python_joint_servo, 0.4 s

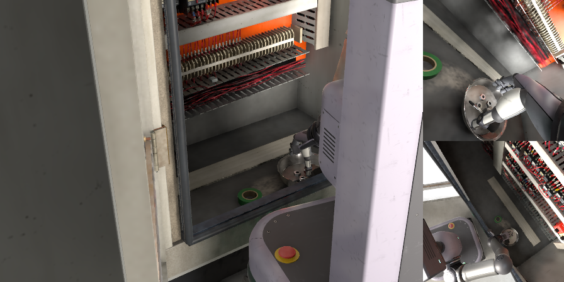R joints 117 8 21 127 22 55 -25, 432 -61 193, 11 3 -99, 99 -1 11, 79, tips 13 -7 104, 18 86 105, 3 85 105, -11 86 102. Torso joints 151. Camera -789 563 1066, 82 -26 -51, -33 -94 -4
arm.servo_j([2.048, 0.148, 0.373, 2.209, 0.378, 0.962, -0.444])
arm.gripper.move(0.079)
arm.move_thumb(0.013, -0.007, 0.104)
arm.move_index(0.018, 0.086, 0.105)
arm.move_middle(0.003, 0.085, 0.105)
arm.move_ring(-0.011, 0.086, 0.102)
torso.move(0.151)

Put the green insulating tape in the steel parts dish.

arm.servo_j([1.980, -0.085, 0.652, 2.023, 0.811, 1.067, -0.526])
arm.gripper.move(0.080)
arm.move_index(0.018, 0.085, 0.105)
arm.move_middle(0.003, 0.086, 0.105)
